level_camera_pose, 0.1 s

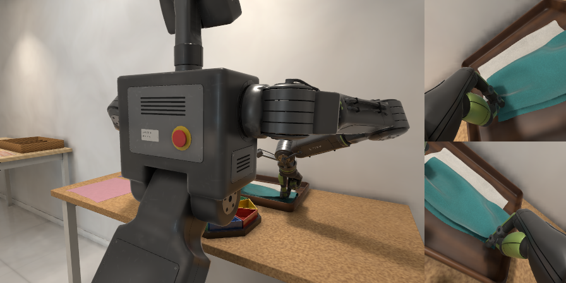R 279 347 934, -5 100 2, 51 1 86, 0, tips 13 58 119, 23 44 124, 6 65 123, -10 43 56, -22 42 51. L 127 349 1081, 6 100 -3, -53 1 -85, 0, tips 13 -44 120, 22 -42 123, 6 -52 122, -10 -43 56, -22 -41 51. Base. Camera 386, 0 14 99, 100 -1 0
R570587484495600502551501586000t500500500i500500500m500500500r500500500l500500500 L532587520506600497447501415000t500500500i500500500m500500500r500500500l500500500 B500500500

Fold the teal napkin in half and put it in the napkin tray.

R569589483494600502551502586000t507521487i494485492m499490496 L531589519506600496447500415000t506480490i496510495m499510495
